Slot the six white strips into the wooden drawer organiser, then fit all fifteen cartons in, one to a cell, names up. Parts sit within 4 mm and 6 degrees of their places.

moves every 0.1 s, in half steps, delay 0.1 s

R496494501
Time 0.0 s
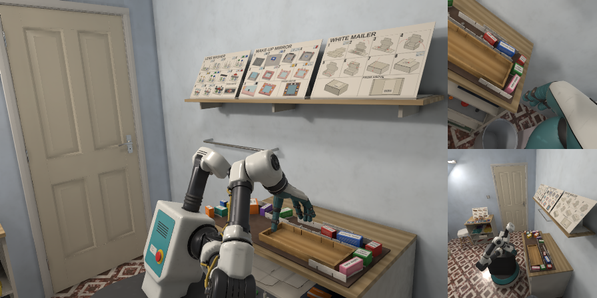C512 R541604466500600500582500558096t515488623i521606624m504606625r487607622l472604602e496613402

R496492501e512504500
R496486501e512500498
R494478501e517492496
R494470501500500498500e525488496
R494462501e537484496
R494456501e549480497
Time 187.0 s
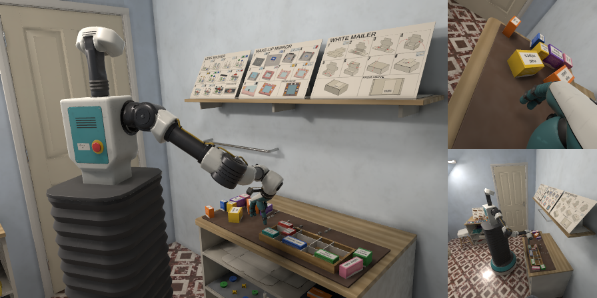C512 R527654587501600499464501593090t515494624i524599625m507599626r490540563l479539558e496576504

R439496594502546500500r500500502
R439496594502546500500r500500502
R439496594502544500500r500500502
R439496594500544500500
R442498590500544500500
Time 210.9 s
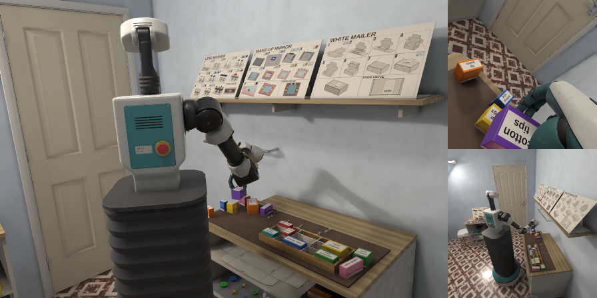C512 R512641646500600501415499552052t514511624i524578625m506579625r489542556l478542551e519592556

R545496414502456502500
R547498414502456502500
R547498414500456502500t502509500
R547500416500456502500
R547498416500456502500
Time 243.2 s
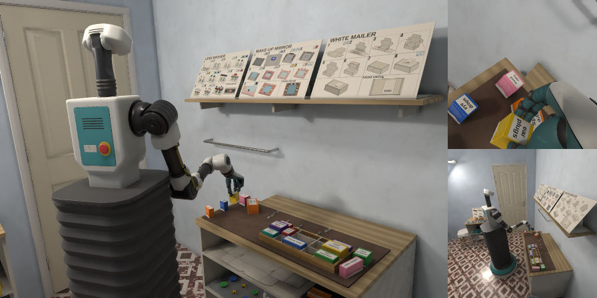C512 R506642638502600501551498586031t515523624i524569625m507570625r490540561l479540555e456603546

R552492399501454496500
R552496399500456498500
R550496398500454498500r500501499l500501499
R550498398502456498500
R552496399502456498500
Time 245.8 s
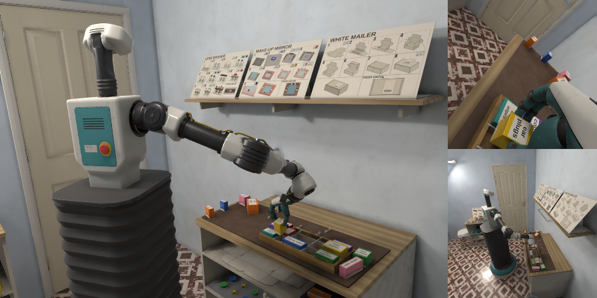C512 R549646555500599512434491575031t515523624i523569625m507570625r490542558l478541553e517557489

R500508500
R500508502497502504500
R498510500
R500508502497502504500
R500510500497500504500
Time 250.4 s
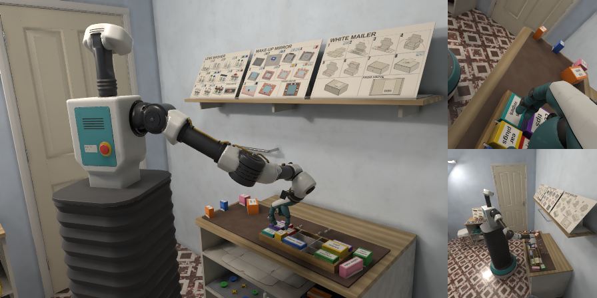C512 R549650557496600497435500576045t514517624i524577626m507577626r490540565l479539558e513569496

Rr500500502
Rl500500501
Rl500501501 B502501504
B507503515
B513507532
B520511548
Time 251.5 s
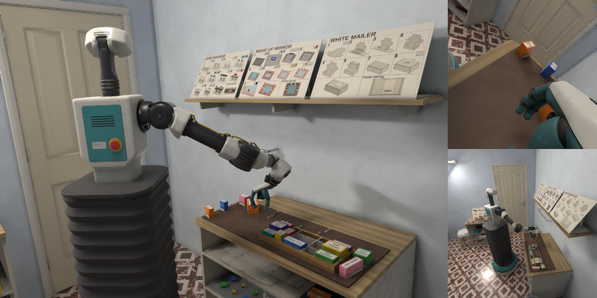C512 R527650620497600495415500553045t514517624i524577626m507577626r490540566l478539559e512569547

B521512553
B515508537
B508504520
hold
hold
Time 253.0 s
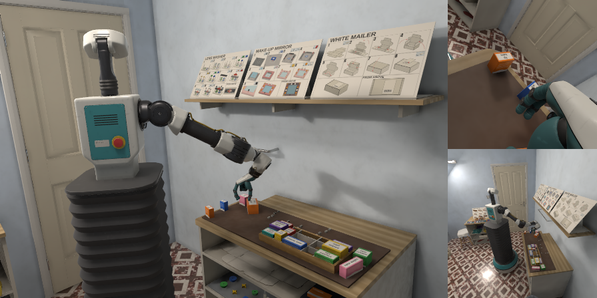C512 R513650640498600496413500550047t515516624i524578626m507578626r490540566l478539559e507569566

R405502564505536497500
R398504570505540497500
R405508566505538497500
R423516553505530497500
R446526538504522499500
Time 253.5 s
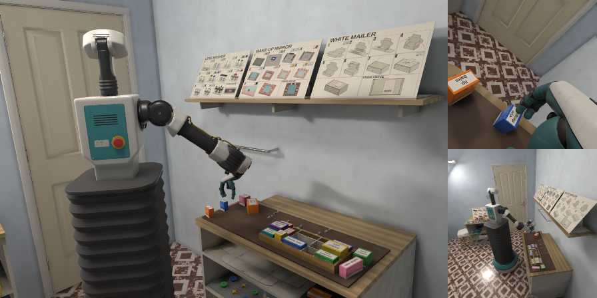C512 R491653656500600499432500574047t515515624i524578626m507578626r490540566l478539559e498582564

R471520520502512498500
hold
hold
hold
hold
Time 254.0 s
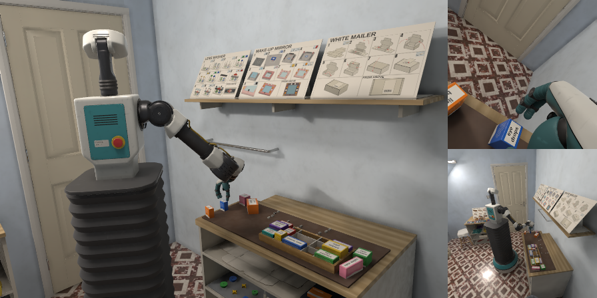C512 R489655657500600500435500576047t515515624i524578626m507578626r490540566l478539559e494586565

R496498499
R498504500
R498514502
R500522500
R498524500
R498518500t500505500i500494500m500495500
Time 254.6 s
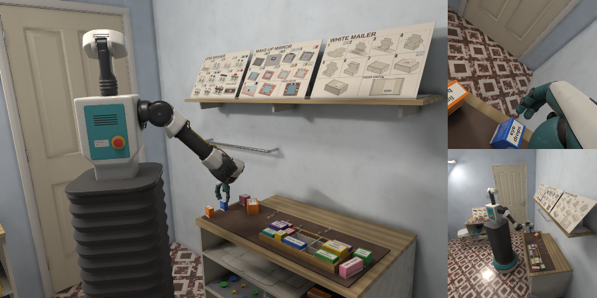C512 R489658658500600500435500576047t515515624i524578626m507578626r490540566l478539559e491588566

R498510500
R500502500t500505500i500494500m500495500
Rt500504500i500494500m500494500
Rt500504500i500494500m500494500
Rt500504500i500494500m500494500
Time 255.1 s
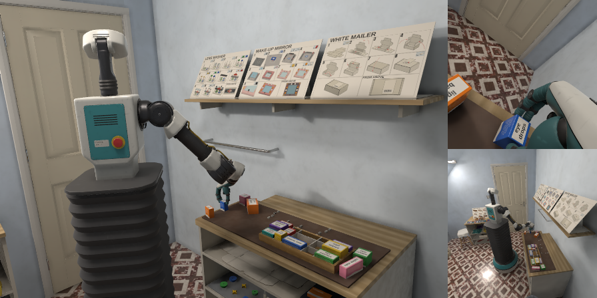C512 R489661658500600500435500576034t515521624i524570626m507571626r490540566l478539559e490589566

Rt500501500i500498500m500499500
Rt500506499i499497499m499498499r500500499l501500499
R498484500t500508498i499496498r500500497l501500497
R498460500t501509499i499495499m500496499
R498432500t501508499r500500497
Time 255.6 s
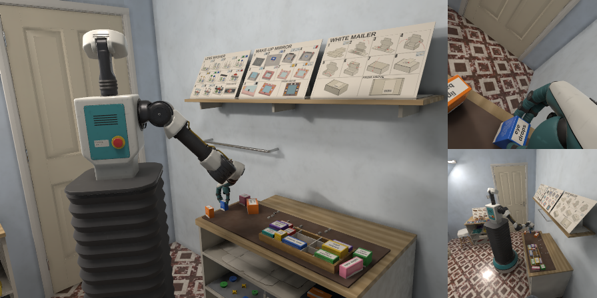C512 R489657658500600500435500576031t515522624i524568626m506569626r490540563l479539557e492588566

R498418500r500500497l500500498
R496418499l500500498
R496428499i500495499r500500497l500501498
R496448499
R498472500
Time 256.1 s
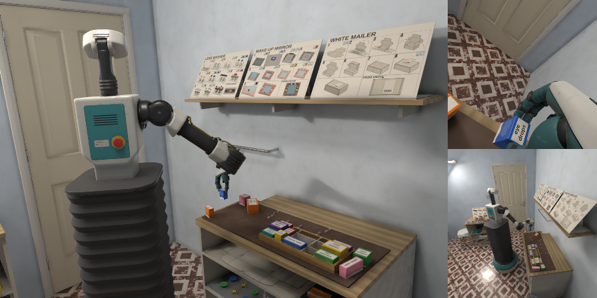C512 R489641658500600500435500576031t515522625i524568626m507568626r490540560l478540554e502577563

Rr500501499l500501499
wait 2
R498496500r500501499
hold
B498498498
B493493494
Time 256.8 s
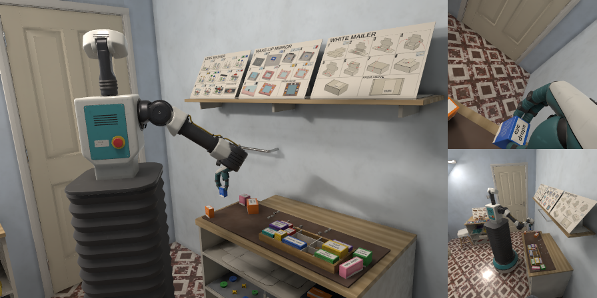C512 R489641657500600500435500576031t515522625i524568626m507568626r490542558l478541553e503576562

B488488489
B484484484
B479480480
B475476477
B472473474
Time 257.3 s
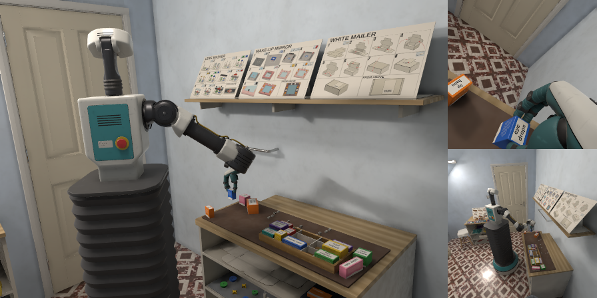C512 R505641643500600500440500580031t515522625i524568626m507568626r490542558l478541553e513575547

B471471472
B469470471
B468470471
B469471471
B471472472
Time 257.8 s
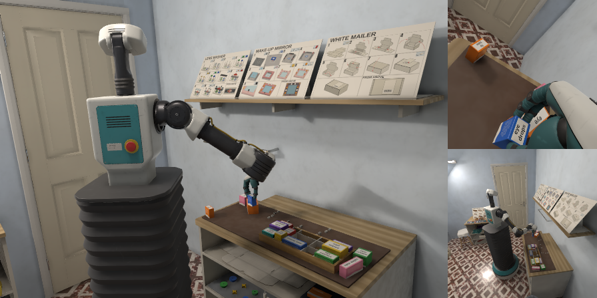C512 R530641616500600500448500585031t515522625i524568626m507568626r490542558l478541553e528576520

B473474474
B476477477
B480480481
B484484485
B489489489
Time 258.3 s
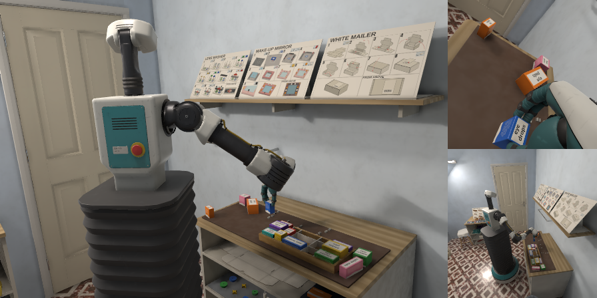C512 R546640594500600500455500589031t515522625i524568626m507568626r490542558l478541553e537576499

B494494494
hold
hold
hold
hold
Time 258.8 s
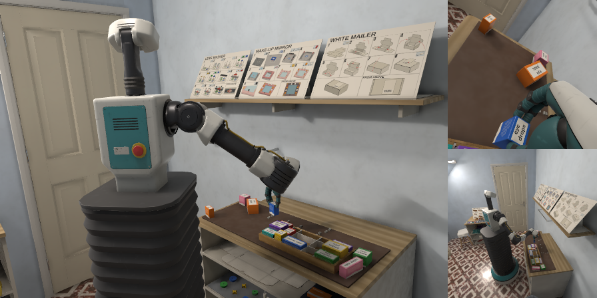C512 R548640591500600500456500590031t515522625i524568626m507568626r490542558l478541553e538576496

hold
hold
hold
hold
hold
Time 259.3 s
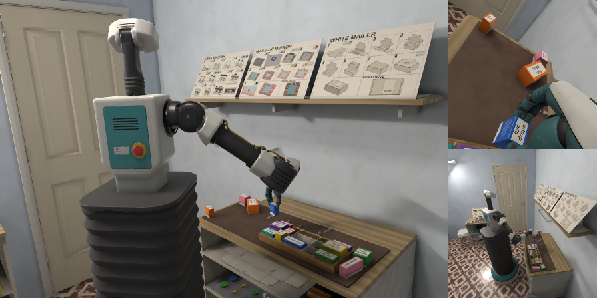C512 R548641591500600500456500590031t515522625i524568626m507568626r490542558l478541553e538576496

R515498482504494499500
R536502463507486497500
R558504440511478496500
R567506431513474496500
R569506430515474496500t502508499
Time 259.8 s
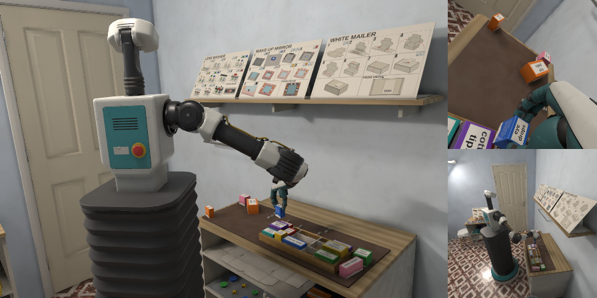C512 R557642582502600506445496584031t515522625i524568626m507568626r490542558l478541553e545562492

R564510437515476496500
R548520453510480498500
R529528468506486499500
R510522485
hold
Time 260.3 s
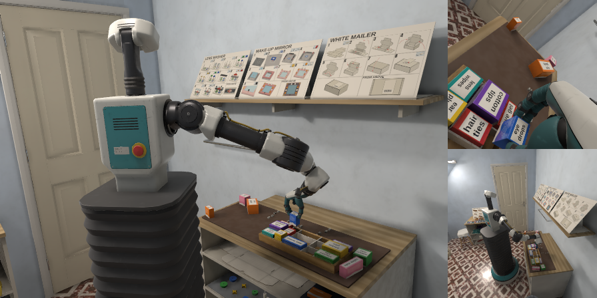C512 R568647572502599515434491575031t516522625i524568626m507568626r490542558l478541553e546560492

hold
hold
R498498500
R498502502500500498500
R498508502
R495510503
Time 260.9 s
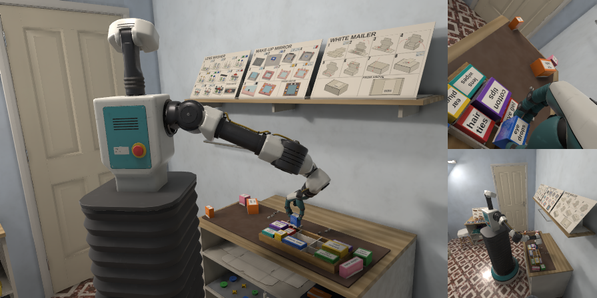C512 R568648572503599514434491575031t516522625i524568626m507568626r490542558l478541553e546562492

R496510501498500498500
R496510501
R496510501498500498500
R498508502
R498506500
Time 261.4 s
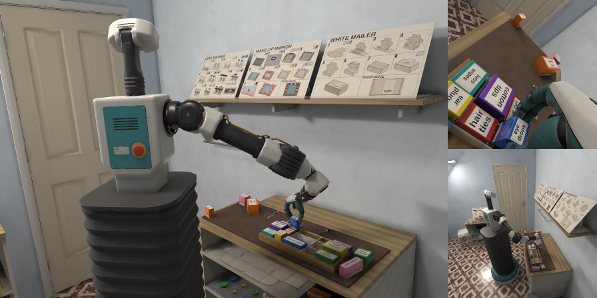C512 R568651572504599514434493575031t516522625i524568626m507568626r490542558l478541553e544566493

R498504498t500508499
R497502495
R498502500494500499500
R499504506488500500500
R500506510486500502500
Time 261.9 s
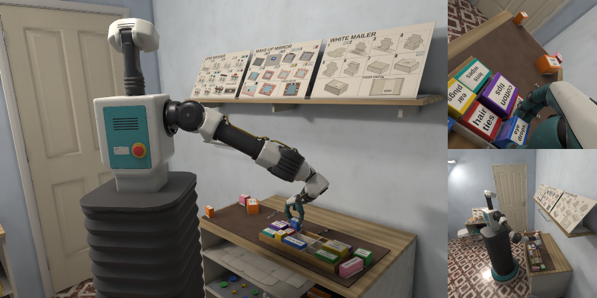C512 R568653572504599512434494575031t516521625i524568626m507568626r490542558l478541553e543568494

R500508510486502502500
R498508510486500502500
R499508508486500502500
R499508506490500500500
R499508504
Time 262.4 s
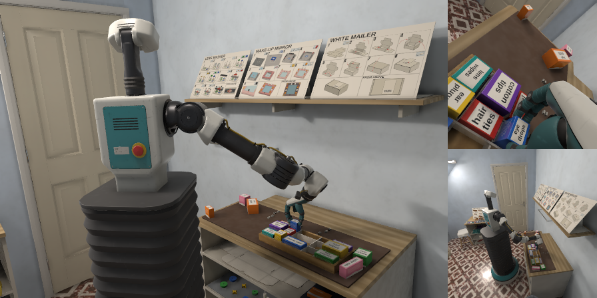C512 R568656574502600500434502575031t516522625i524568626m507568626r490542558l478541553e539575501

R498510502498500500500
R496510499
R496508499
hold
hold
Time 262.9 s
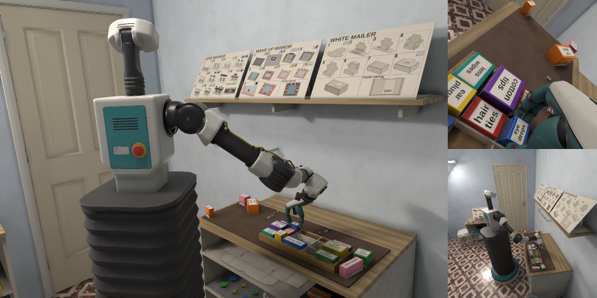C512 R568658574502600499434502575031t516521625i524568626m507568626r490542558l478541553e537577503

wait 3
R498498500
hold
hold
Rt500504499i499498499m500498499
R498496500t500499500i500499500m500499500
Rt500498500i500502500m500502500
R500492500t500496500i500505500m500505500
R498478500t500493500i500511500m500510500r500500502l500500501
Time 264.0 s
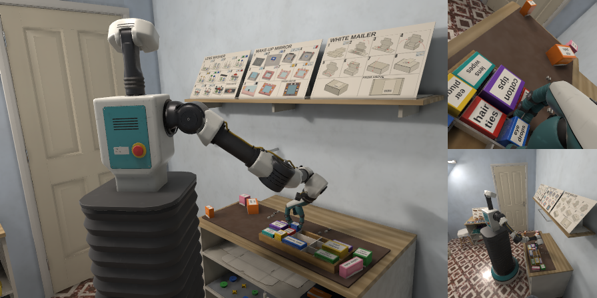C512 R569658574502600499434502575038t515518625i524571626m507571626r490542558l478541553e538577503

R498462502t500496500m500507500r500498503
R496454501t500499500i500505500r500497504l501497503
R496460499t500502499i500500499r500498503l501498504
R496474499r500500502l500499502
R498486500r500500502l500500502
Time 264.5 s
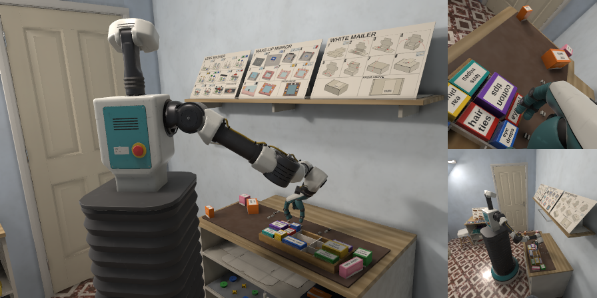C512 R568650574502600499434502575045t515517624i524577625m507577626r490539563l478539557e541571499

Rr500500502l500500502
Rr500500502
Rl500500502
Rr500501501 B499499495
Rr500501501 B498497482
B496494464
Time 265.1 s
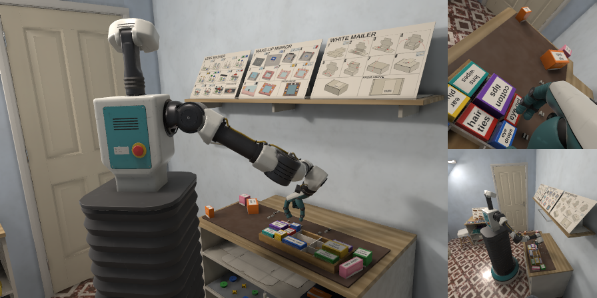C512 R570650571502600498436502576045t515517624i524577625m507577626r490540566l478539560e542571497

B493491448
B492490439
B492490437
B493491443
B494492456
